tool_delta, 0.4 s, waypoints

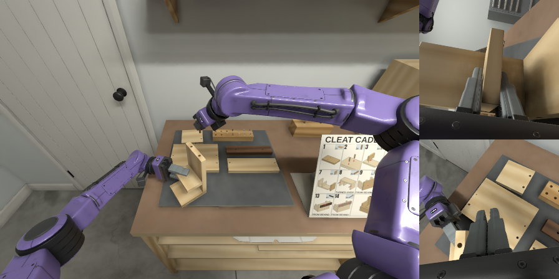R -35 354 454, -44 77 47, 72 -1 69, 6. L -89 523 367, 95 0 -31, 0 100 0, 22. Base. Head -15 43. Camera 612, 0 68 73, 100 0 0

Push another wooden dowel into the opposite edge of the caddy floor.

R481440488509499489494 L500500500500500500478 B500500500
